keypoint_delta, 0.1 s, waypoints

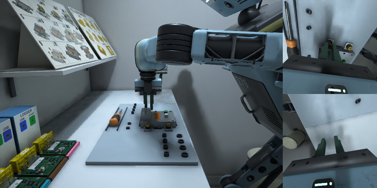R 76 215 1068, -1 100 0, -100 -1 6, 28. L 23 254 827, 0 100 0, 100 0 -6, 13. Base. Camera 308, -1 23 97, 100 4 0

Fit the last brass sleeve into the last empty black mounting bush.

R498500501503499498503500498 L500507500488500501513500499 B500500500
